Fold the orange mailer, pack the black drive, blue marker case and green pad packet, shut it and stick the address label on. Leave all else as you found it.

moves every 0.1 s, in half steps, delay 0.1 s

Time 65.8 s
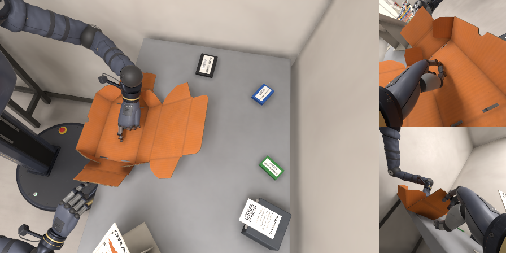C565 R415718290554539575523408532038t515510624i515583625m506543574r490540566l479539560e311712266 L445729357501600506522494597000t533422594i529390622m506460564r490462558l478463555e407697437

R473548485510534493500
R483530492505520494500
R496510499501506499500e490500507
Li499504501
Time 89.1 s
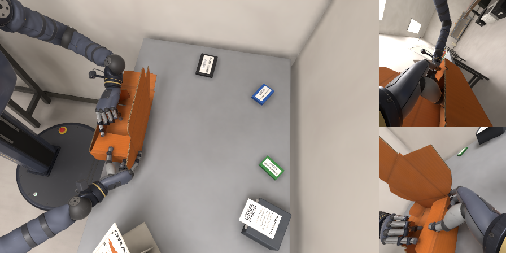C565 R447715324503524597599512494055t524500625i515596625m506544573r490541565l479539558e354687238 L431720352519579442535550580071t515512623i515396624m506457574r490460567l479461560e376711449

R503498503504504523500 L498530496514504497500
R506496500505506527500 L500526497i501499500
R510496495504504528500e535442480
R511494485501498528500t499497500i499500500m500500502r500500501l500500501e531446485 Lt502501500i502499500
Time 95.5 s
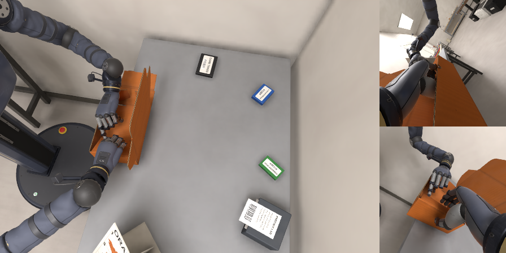C565 R436716326506595532516468593043t515517624i521575625m504575625r488575622l472577609e369683242 L431723351521583448537542583065t513511622i516404627m506457574r490460567l479461560e378710449

R503520506486500503500t501507499i500497500m500498500 Li500499499
R502522504486500503500r500495500l500495500 Li500495499
R502524504486500503500t500506499i500497500l500494500 Li499491499
R503524506487500502500t500506500i500497500m500498500r500495500 Li499492498
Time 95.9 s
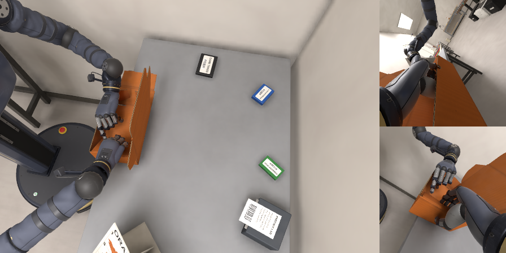C565 R436719326504598521517478596038t515520624i521573625m504574625r488572622l472574609e372681244 L431723351521583448537542583067t513511622i516401625m506457574r490460567l479461560e378710449

R503524506489500503500r500499500 Li500495499
R503524506487500505500t500503500i500499500l500499500
R502522504489500503500t500502500i500501500
R500518503490500502500t500501500i500502500m500501500
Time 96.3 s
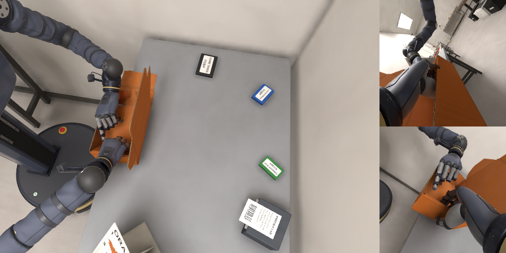C565 R436723326502599512517487598037t515520624i521571625m504572625r488571622l472571609e375681245 L430723351521583449537542583070t513511622i515395624m506457574r490460567l479461560e378710449

R500516503493500502500t500501500
R501516501493500502500
R501516499492500503500t500501500
R501516499492500503500t501500500
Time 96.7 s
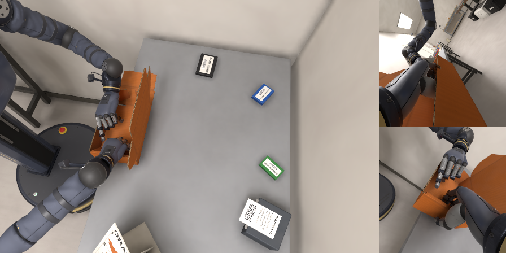C565 R436726326502600507517493598039t515519624i521573625m504573625r487571622l472571609e376681246 L430723351521583449537542583070t513511622i515394624m506457574r490460567l479461560e378710449

R501514499494500503500t500501500i500499500m500499500l500499500
R503514500496500502500i500501500m500501500r500504500l500506500
R503514500t500499500
R501514501t500499500
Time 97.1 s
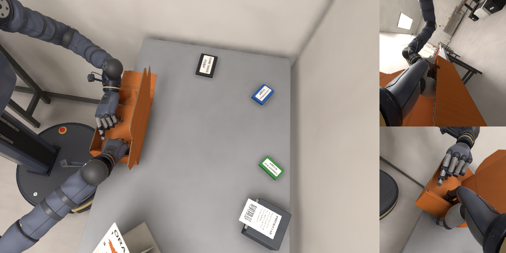C565 R436728326501600503517497598038t515520624i521573625m504574625r487573622l472574609e377681247 L431723351521583449537542583070t513511622i515394624m506457574r490460567l479461560e378710449

R501514501499500501500m500501501
Ri500502501
hold
Ri500503501
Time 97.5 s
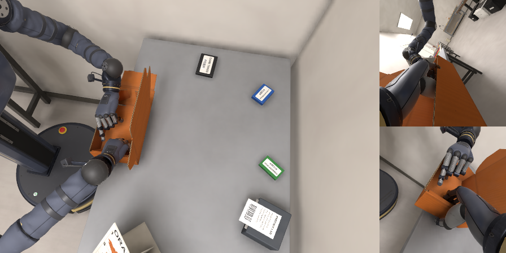C565 R436728326501600503517497598039t515519624i521572625m504574625r487575622l472577609e377681247 L430723351521583448537542583070t512511622i515394624m506457574r490460567l479461560e378710449

Ri500504501
Rm500502501
hold
Ri500505501
hold
Rm500503501
Ri501506501
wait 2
Ri500506501
hold
Ri500507501
Ri500507502
Rm500503502
hold
Ri500508501m500502501
hold
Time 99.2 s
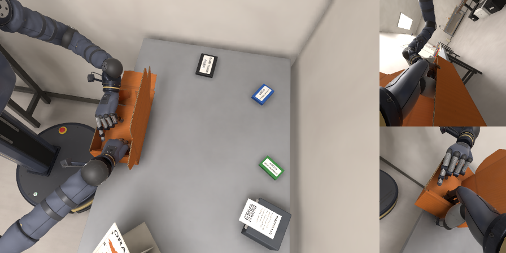C565 R436728326501600503517497598040t515519624i521574626m504575626r487575622l472577609e377681247 L430723351521583448537542583070t512511622i515394624m506457574r490460567l479461560e378710449

hold
Ri500508500m500501500
hold
hold
R501514501
hold
hold
Rm500500501
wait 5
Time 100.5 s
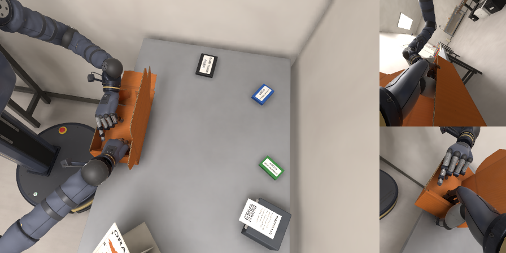C565 R436728326501600503517497598041t515519624i521575625m504575625r487575622l472577609e377681247 L430723351521583448537542583070t512511622i515394624m506457574r490460567l479461560e378710449

Ri500505500
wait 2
Ri500503501m499500501 L505494510
Ri500502501 L506466517
Ri500502501 L504438525490494502500t502501500
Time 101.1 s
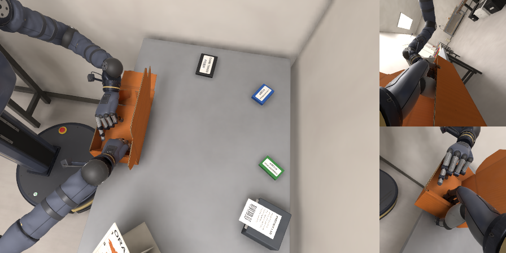C565 R436728326501600503517497598041t515519624i521577625m504574625r487575622l472577609e377681247 L431722352521583449537542583074t517515621i515394624m506457574r490460567l479461560e379709450

Ri500502501 L498428534482484499500t498497502
Ri500501501 L495432541476476497500
Ri500501500 L493436546474474495500t498498502
L493446551474474498500
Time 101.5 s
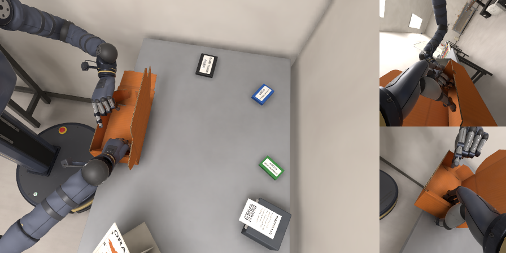C565 R436728326501600503517497598041t515519624i521576626m504574626r487575622l472577609e377681247 L430706360530575441527553581072t516513622i515394624m506457574r490460567l479461560e369707458

Ri501500500m500501500 L494454554474476498500
L491466557473476497500
Rt500501500m500502501 L491478560473476497500
Ri500499500 L490494561473474497500
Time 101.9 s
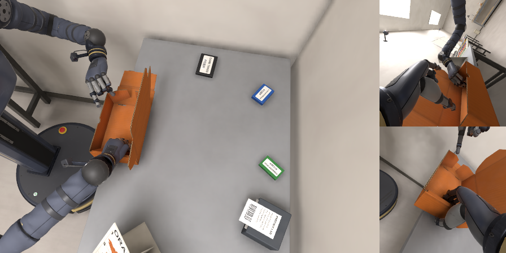C565 R436728327501600503517497598041t515519624i522576626m504574625r487575622l472577609e377681247 L428697372543562434514568572072t515512623i515394624m506457574r490460567l479461560e349707462

L488506560473474497500
L488518560473476497500
Ri499498500 L488530557473476497500
Rt500502500 L489542553473476497500
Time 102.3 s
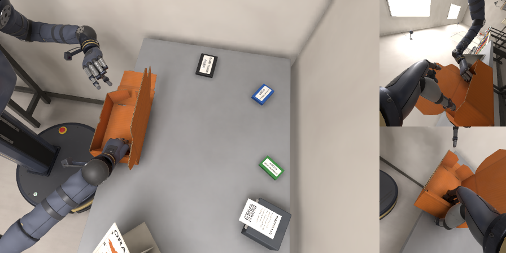C565 R436728327501600503517497598041t515519624i521576625m504574625r487575622l472577609e377681247 L426697385556547432504581559072t515512623i515394624m506457574r490460567l479461560e326710450

L488550549474476498500e426504421
Ri500497500 L489556544474476498500e443496441
Rm501502501 L489562541473476497500e457494458
L492566539473476497500e471500452
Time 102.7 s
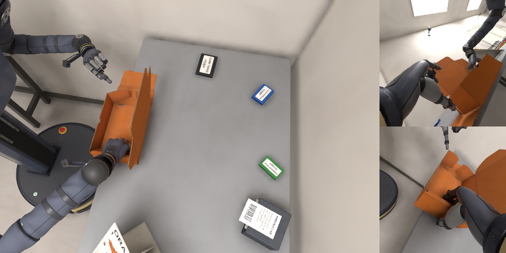C565 R436728327501600503517497598041t515519625i521576626m504574625r487575622l472577609e377681247 L423707396569532436497591542072t515512623i515394624m506457574r490460567l479461560e313709436

Ri499496500 L494568536472476498500e483510436
Rt499502500 L496570534473476500500e496516431
L497570530474476498500e507516436
L501570528473476497500e515514457
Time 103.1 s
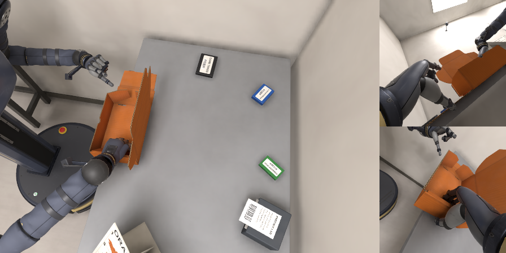C565 R436728327501600503517496598041t515519625i521576626m504575625r487575622l472577609e377681247 L422721404581518444493598521072t515513623i515394624m506457574r490460567l479461560e312712422

Rt500502499i499495499 L502570527473478497500e522514482
L505570530474478498500e529518486
L510568531474476498500e536518487
Rt500503500 L515564531474476498500
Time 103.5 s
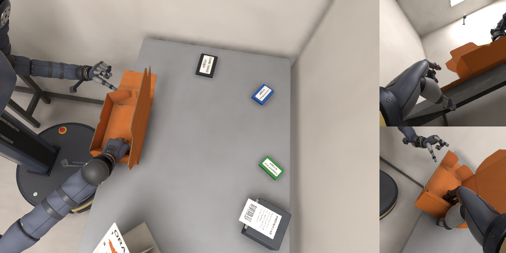C565 R436728327501600503517497598041t515518624i521574625m504574625r487575622l472577609e377681247 L422736411590505457494600499072t515513623i515394624m506457574r490460567l479461560e318716419

Ri500496500m500502501 L520558532474476498500
L516540521482484499500
Rm499501501
L503502500499498501500
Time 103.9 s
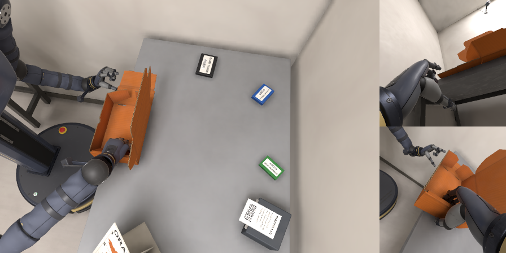C565 R436728327501600503517496598041t515519624i521574625m505575625r487575622l472577609e377681247 L425746417595497470498598483072t515513623i515394624m506457574r490460567l479461560e327719414

hold
Ri501496500
Lm500500501
L500502500i501500500m500499511r500501504l501501501
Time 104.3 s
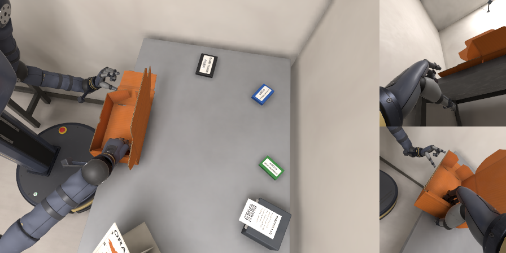C565 R436728327501600503517496598041t515519624i521574625m504575625r487575622l472577609e377681247 L425746417596497470497598482072t515513623i515394624m506457574r490460567l479461560e327719413

Rt500504500 Li504500500m499490532r499497526l501503513
Li505500500m498462546r496472550l499491537
Rt500504499 Lm498441537r497442548l493458546
R500514497496500502500 Lm499449517r498443527l491438528
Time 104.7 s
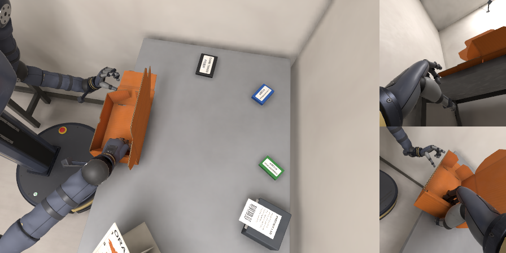C565 R436728327501600503517496598040t515519625i521574626m504575625r487575622l472577609e377681247 L425746417595498470497598483089t515513623i520395624m504422623r487435617l478451599e327719413

Lr501460504l495449506
Lm500491499l499473494
Lr500492499l501490496
L503502500l500495497
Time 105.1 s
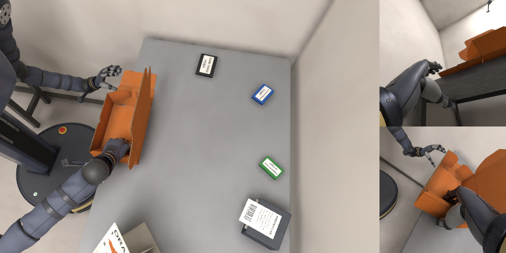C565 R436728327501600503517497598041t515519624i521574626m504575625r487575622l472577609e377681247 L425746417595497470497598483096t515512623i521395624m504394625r488394622l472398603e327719413

R498516496e500492500 Le513494495
Rt500504500e497484503 Le521484498
Ri500496499m500501500e497484506 Le524478503
Re496486507 Le524478506
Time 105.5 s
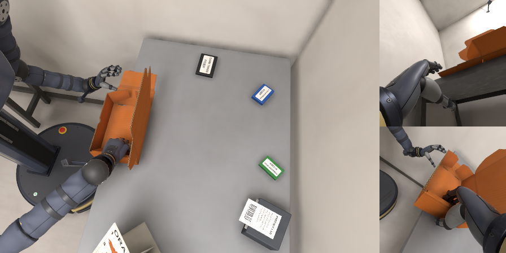C565 R436728327501600503517497598041t515519624i521574625m504575625r487575622l472577609e377678248 L425746417595497470497598483096t515513623i521395624m504394625r487393622l473399604e330716413

R499514499e497488506 L501500499e523482505
Rm500500501e499492504 Le513488504
hold
hold
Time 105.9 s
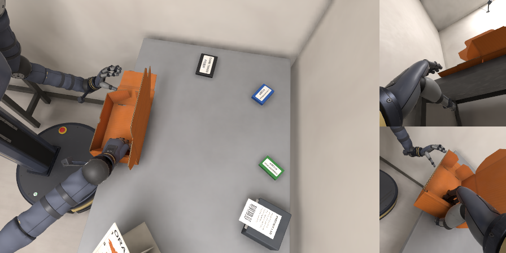C565 R436728327501600503517497598041t515519625i521574625m504574625r487575622l472577609e376676249 L425746417595497470497598483096t515513623i521395624m504394625r487393622l473399604e333714414

Lt500498500i500503501m500502500r500502500l500502501
Rt500505499 Lt500490501i500515501m500510500r500510500l500509504
Ri500496500 Lt500485501i500517501m500512500r500512500l500511505
Lt500485501i500513500m500512500r500510499l500511503
Lt500487500i500506500m500512500r500511500
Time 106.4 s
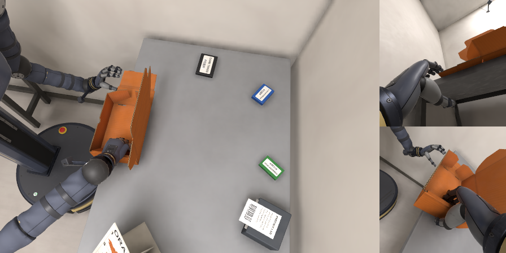C565 R436728327501600503517497598041t515519624i521574625m504574625r487575622l472577609e376676248 L425746417595497470497598483078t515500624i521410625m504405625r487404622l473410609e333714414

R498514496 Lt500493500i500505500m500510500r500511500
Lt500495500m500505500r500505500
Ri500496500m499500501 Lt500497500m501500500r500504500
Lt500492500i500504500m500501500
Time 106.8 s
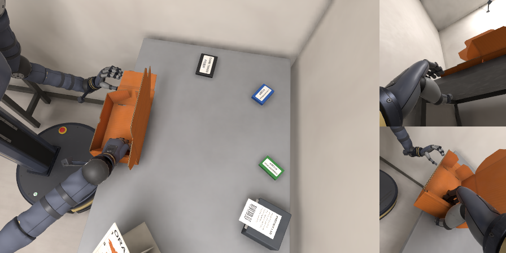C565 R436728327501600503517497598040t515519624i521574625m504574625r487575622l472577609e376676248 L425746417595497470497598483060t515491624i521416625m504415625r487414622l473415609e333714414

Lt499500500i500501500l500499500
Rt499506500 Lt500502500m500502500
Ri501497500
hold
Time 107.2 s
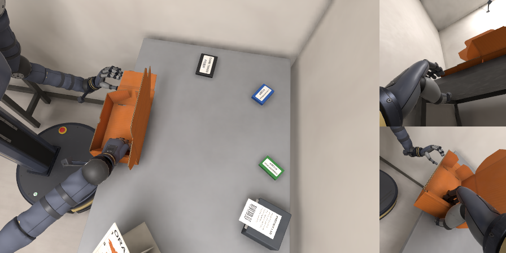C565 R436728327501600503517497598040t515519625i521574625m504574625r487575622l472577609e376676248 L425746417595497470497598483057t515489624i520417625m504416625r487416622l473414609e333714414

hold
Rm500500501
Rt500505499 L506500500
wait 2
R501502499500500500500
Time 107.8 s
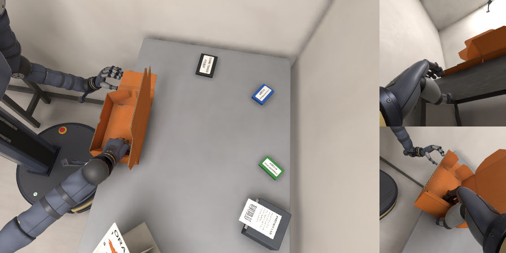C565 R436728327501600503517497598040t515519625i521574625m504575625r487575622l472577609e376676248 L426746417595497470497598483058t515490624i520417625m504416625r487416622l473414609e333714414

Ri500497500
R501502501t500505499
hold
Rm500499500
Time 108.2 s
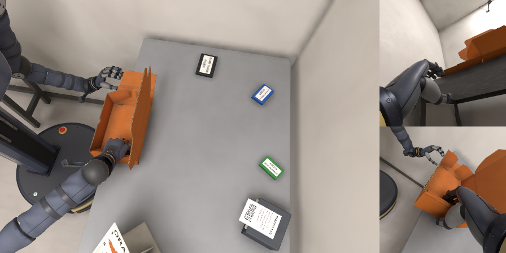C565 R436728327501600503517496598040t515519624i521573626m504575626r487575622l472577609e376676248 L426746417595498470497598483058t515490624i520417625m504416625r487416622l473414609e333714414

hold
R500506500499500501500i499499500 L510500498
R500512500496500502500 L523500496
R500514500494500503500 L531502496
R499516499 L534502496
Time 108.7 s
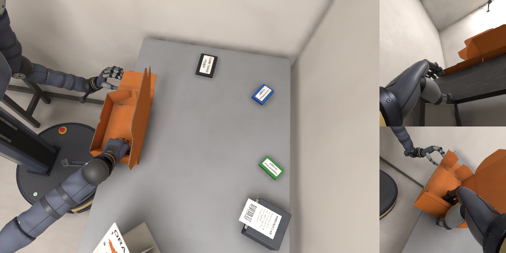C565 R436728327501600502517498598040t515519624i521573626m504574625r487575622l472577609e377676249 L430746417595497470497598482058t515490624i520417625m504416625r487416622l473414609e336714414

Ri499500500m501500500 L527484495496508502500
Rt500506499 L513458495490518502500
Ri499501500 L504446490486522503500
L502446483482524505500
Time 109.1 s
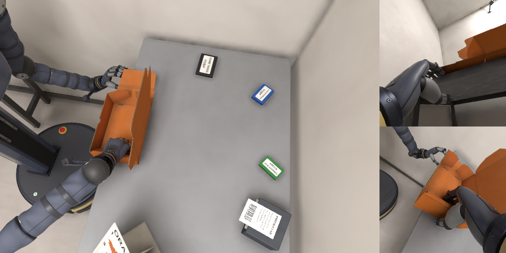C565 R436728327500600503517497598040t515519624i521573625m504574625r487575622l472577609e377676249 L433740415593497462495597478058t515490624i520417625m504417625r487416622l473414609e334714415

Ri500501500 L500452476479524505500
L500458470480522504500
R499514499i500501500 L499470472477514504500i501498500
L499482477477504504500i502498501
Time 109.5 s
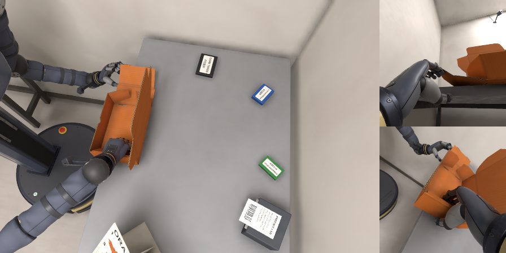C565 R436728327500600503518497598040t515519624i521573625m504574625r487575622l472577609e377676249 L433730410585493448487593465057t515490624i520418625m504417625r487416622l473414609e329713414

Ri500502501m500501501 L501490482476498505500i502497501
Rt500507499m499501501 L501492484478496507500
L501492484489498503500i502497500
Ri500502501 L501492484506504497500
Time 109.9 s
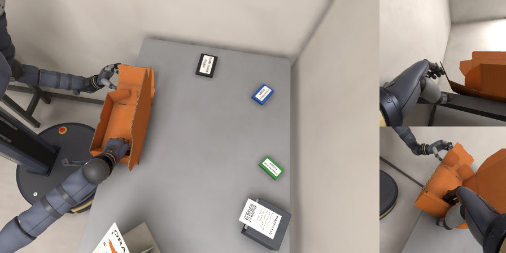C565 R436728327500600503518497598040t515519624i521573625m504574625r487575622l472577609e377676249 L432727406586487451484585450058t515490624i520417626m504417625r487416622l473414609e326712407

L502492486521508495500e500502527
Ri500502501 L504492490531510493500e499500554
Rt501506499i500503501 L501492490535510492500e499498559
Rm500500501 L501494490537510493500
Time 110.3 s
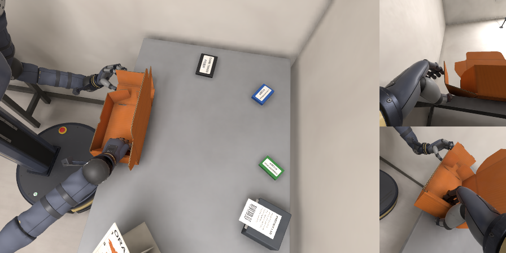C565 R436728327500600503517497598040t515519624i521574625m504575625r487575622l472577609e377676249 L432726404583493444485592465058t515490624i521416625m504417625r487416622l473414609e326712416

L500496489538506494500
L501496487538502494500
L499494486538498494500i501500500
L498496487537494496500e481492515
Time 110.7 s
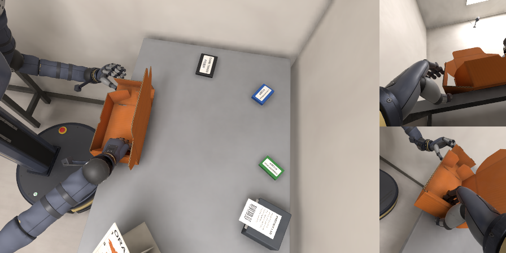C565 R436728327500600502517498598040t515520624i521574625m504575625r487575622l472577609e377676249 L432725401581507442489599496059t515490624i521416625m504417625r487416622l473414609e324711421

Rt501506500i501503501 L498498487537492496500
L499498486537492493500i501500500
Ri501504501 L499500486535492492500
L499502486535490492500
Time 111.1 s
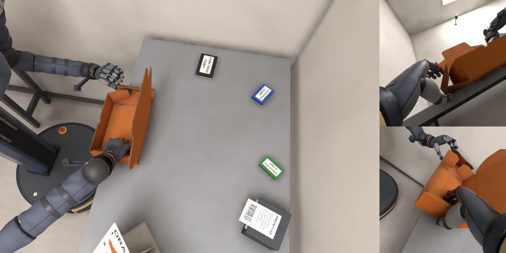C565 R436728327500600502518498598040t515520625i521574626m504575625r487575622l472577609e377676249 L431725399584517449492598519058t515490624i522416625m504417625r487416622l473414609e320709422

L498502487535488492500i500501500
Rt501505499 L498502485534486490500e478492488
L498504482534486490500e480492489
L501508482535488489500i503505501e483492495
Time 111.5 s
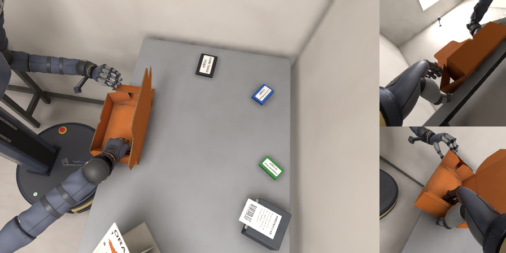C565 R436728327500600502518498598040t515520625i521574626m504575625r487575622l472577609e377676249 L431724397590522463496590542060t515490624i519412625m504417625r487416622l473414609e316707419

L502504483532490492500i503507501e485492505
Rm499499500 L502498486527492495500i504510501e483492509
Ri500505500 L505488486520500502500i505512501
L508482483516510512500i506510500
